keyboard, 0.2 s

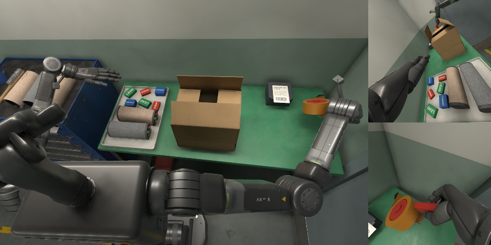R 528 733 466, -1 90 44, 100 1 1, 16, tips 14 28 124, 20 59 125, 4 60 125, -10 42 113, -19 33 95. L -478 696 665, 27 96 2, -96 27 -9, 29, tips 56 -104 74, 27 -144 97, 5 -153 102, -18 -145 97, -40 -123 85. Base. Camera 945, -10 84 53, 99 12 0

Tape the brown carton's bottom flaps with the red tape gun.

R> a2 r2 w1 q1 x15 L> d2 x1
